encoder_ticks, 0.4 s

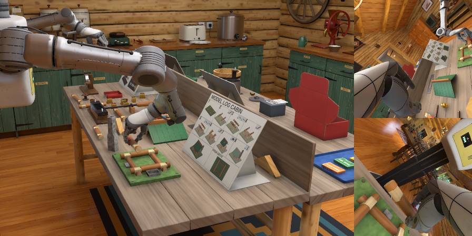R joints 80 29 -115 70 -28 71 17, 487 -7 131, -14 40 -90, -99 -3 14, 11, tips 15 32 134, 16 71 135, 7 48 69, -11 46 61. L joints -27 83 38 110 118 -51 -49, 502 562 405, 41 -7 -91, -63 69 -34, 21, tips 14 -25 134, 16 -77 135, 6 -47 81, -11 -44 71. Torso joints 851. Base. Camera 93 -1449 729, 36 88 -32, 93 -38 0
2953,2379,745,2849,1735,2861,2243,11,15,32,134,16,71,135,7,48,69,-11,46,61,1738,2990,2483,3296,3391,1469,1488,21,14,-25,134,16,-77,135,6,-47,81,-11,-44,71,851,0,0,2048

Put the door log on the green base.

2891,2331,733,2758,1721,2859,2197,0,17,49,129,18,53,130,7,48,68,-11,47,60,1738,2989,2484,3297,3391,1469,1488,21,14,-25,134,16,-77,135,6,-47,80,-11,-43,71,851,0,0,2048
